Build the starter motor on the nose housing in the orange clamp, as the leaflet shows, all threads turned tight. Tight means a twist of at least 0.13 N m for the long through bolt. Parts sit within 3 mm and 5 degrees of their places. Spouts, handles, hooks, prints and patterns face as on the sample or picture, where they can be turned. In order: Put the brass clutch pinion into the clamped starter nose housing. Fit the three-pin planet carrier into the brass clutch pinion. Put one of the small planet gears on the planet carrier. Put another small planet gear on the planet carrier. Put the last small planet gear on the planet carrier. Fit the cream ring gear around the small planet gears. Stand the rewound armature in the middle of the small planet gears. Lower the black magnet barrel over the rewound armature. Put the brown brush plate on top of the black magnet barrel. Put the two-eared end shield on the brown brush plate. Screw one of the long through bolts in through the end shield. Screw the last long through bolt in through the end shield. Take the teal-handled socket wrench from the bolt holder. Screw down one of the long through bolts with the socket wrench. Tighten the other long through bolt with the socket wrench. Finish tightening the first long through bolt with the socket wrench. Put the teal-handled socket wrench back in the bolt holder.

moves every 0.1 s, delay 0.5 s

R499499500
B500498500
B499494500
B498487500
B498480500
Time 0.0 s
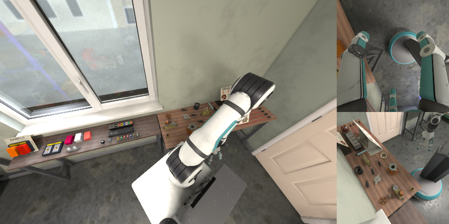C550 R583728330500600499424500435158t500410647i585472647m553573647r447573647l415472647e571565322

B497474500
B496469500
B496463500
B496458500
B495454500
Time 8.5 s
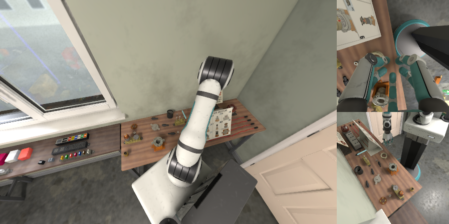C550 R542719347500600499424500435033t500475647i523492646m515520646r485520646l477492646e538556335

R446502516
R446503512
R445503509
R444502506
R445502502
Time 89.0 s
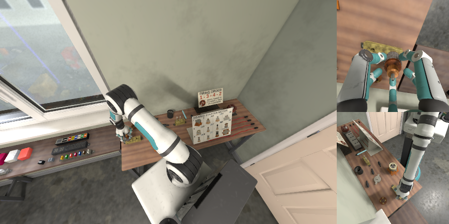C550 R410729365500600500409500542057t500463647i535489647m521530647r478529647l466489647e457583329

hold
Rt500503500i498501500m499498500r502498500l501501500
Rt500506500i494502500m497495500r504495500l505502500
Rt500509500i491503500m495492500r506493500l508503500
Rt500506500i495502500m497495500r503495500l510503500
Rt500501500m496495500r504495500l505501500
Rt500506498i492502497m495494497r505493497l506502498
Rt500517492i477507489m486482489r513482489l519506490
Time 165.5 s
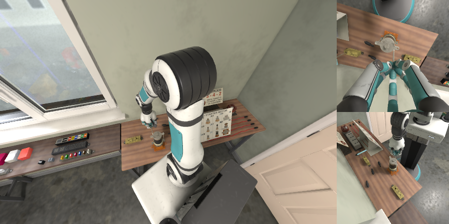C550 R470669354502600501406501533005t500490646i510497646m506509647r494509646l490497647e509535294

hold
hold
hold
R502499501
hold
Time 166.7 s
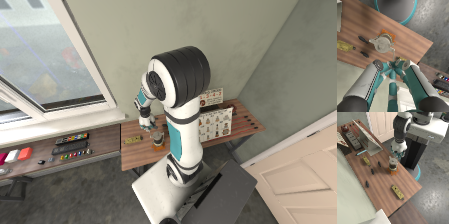C550 R468673353500600500402500522005t500490646i510497646m506509647r494509646l490497647e508535297

R502500500502500500500t501514492
R502503500505500501500
R502505499506500501500
R501505499
R501504500
R501505500
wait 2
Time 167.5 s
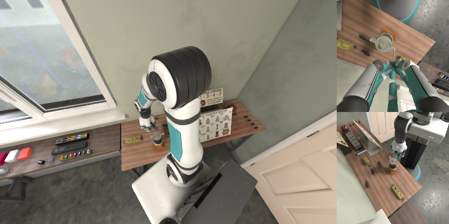C550 R468674353500600505402498522005t500491646i510497646m506509647r494509646l490497647e508535295

hold
R502510500
R502522500t501514491r511485489l517506489
R501531500
R500534500
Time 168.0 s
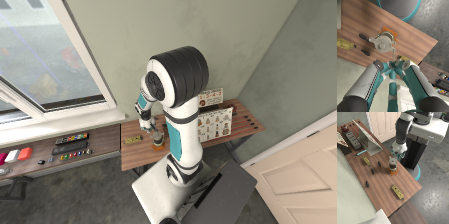C550 R468676353500600506402498521005t500490646i510497646m506509647r494509646l490497647e507536297

R501536500
R501534500
R501527499
R501519499
R502509500
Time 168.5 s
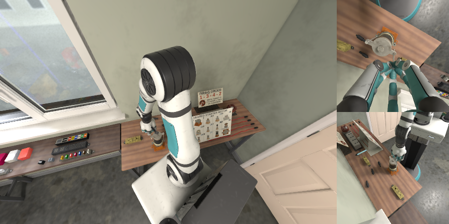C550 R468688353500600506402498522005t500491646i510497646m506509647r494509646l490497647e500539306

R502502500
hold
hold
hold
R501501499501500501500
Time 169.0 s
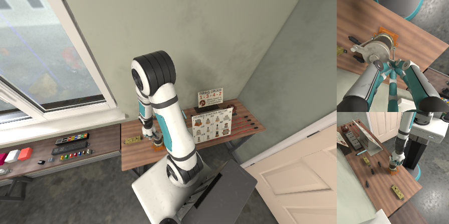C550 R468701353500600506402498522005t500491646i510497646m506509647r494509646l490498647e493545316

R501502499
R502504499
R502504500
hold
R501499500t501514491i484505490r511484488l517505489
Rt501514491
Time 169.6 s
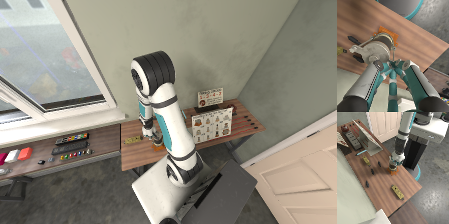C550 R468702353499600507402497521005t500491646i510497646m506509647r494509646l490497647e492546317

Rt501514491
Rt501514491
Rt501514491
Rt501514491
R501500500500504500500t501514491
R501500499500519500500t501514491
R501500499500534501500t501514491l516506489
R501500499500541501500t502514491
R501500499500544500500t502514491
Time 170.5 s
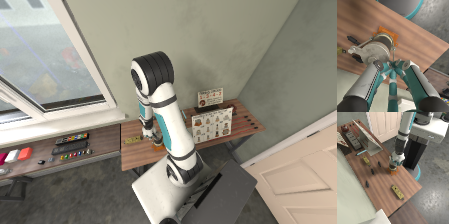C550 R468703353499600507402497521005t500491646i510497646m506509647r494509646l490498647e492546317

R501500499499547500500t502514491l517504489
R501499500500550501500t502514491r511484487l516505489
R501500500500552500500t502514491
R500500500500554500500t502514491
R501499500500557501500t502514491i484506490r511484488
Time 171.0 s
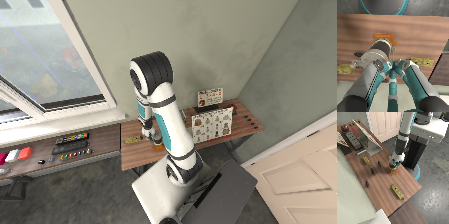C550 R468703353502600507430497572005t500491646i510497646m507509647r494509646l491497647e491546317

R501499500500559501500t502514491
R501500500500559500500t502514491l516505490
R501500500500559500500t502514491
R501499500500559501500t502514491
R501499500500559501500t502514491
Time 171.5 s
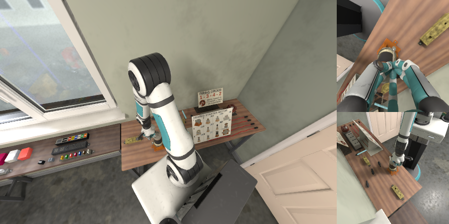C550 R468703353506600502520497598005t500491646i510497647m507509647r494509646l491497646e490547318

R501500501500559500500t502514491
R501500501500559500500t502514491m488484488
R502499500500559501500t502514491
R502499500500544501500t502514491
R501500500500520500500t502514491l517504489
